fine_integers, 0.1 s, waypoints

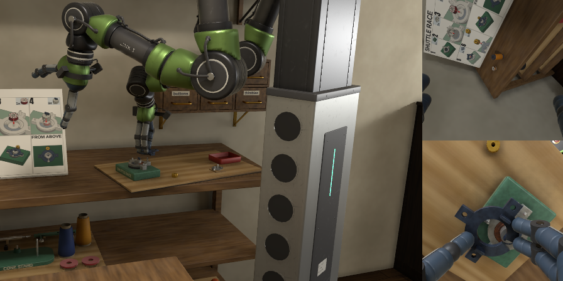R 522 -109 101, -1 0 -100, -44 90 0, 40, tips 0 -28 145, 12 29 147, -12 29 147. L 451 301 310, 77 0 -64, -64 0 -77, 126, tips 0 75 145, 12 -74 147, -12 -74 147. Base. Camera -605 1052 512, 58 -78 -23, -80 -60 5
52186,-10878,10117,7084,-30555,-56,4035,0,-2849,14492,1152,2900,14721,-1151,2892,14670,45119,30108,30950,-17035,17030,-7956,12610,0,7516,14544,1151,-7404,14655,-1152,-7404,14655,0,0,0

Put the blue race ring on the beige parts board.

49718,-18627,5439,7129,-30578,-1,2521,0,-1343,14090,1151,1514,14405,-1151,1605,14361,45092,30040,30977,-17029,17027,-7949,12610,0,7519,14542,1151,-7410,14652,-1152,-7410,14652,4,16,4
